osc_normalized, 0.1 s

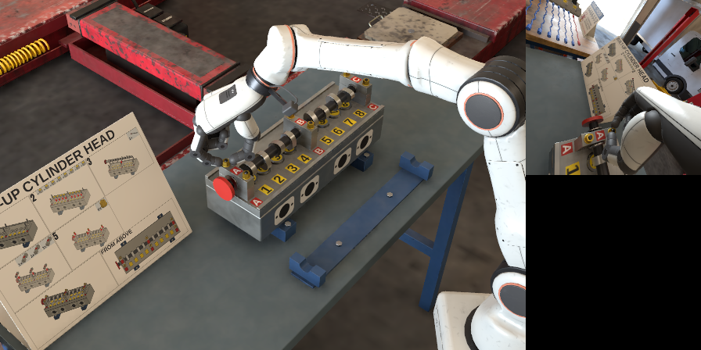R 632 -277 185, 0 0 -100, 98 20 0, 4, tips 25 47 154, 26 81 157, 9 63 99, -14 59 88, -31 58 79. Base. Camera 478 805 1178, 5 -73 -68, -100 -7 0

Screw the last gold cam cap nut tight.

[0.000, 0.000, 0.000, 0.000, 0.000, 0.000, 0.88, -0.027, 0.001, -0.006, 0.028, -0.006, -0.001, 0.000, 0.000, 0.000, 0.000, 0.000, 0.000, 0.000, 0.000, 0.000, 0.000, 0.000, 0.000]
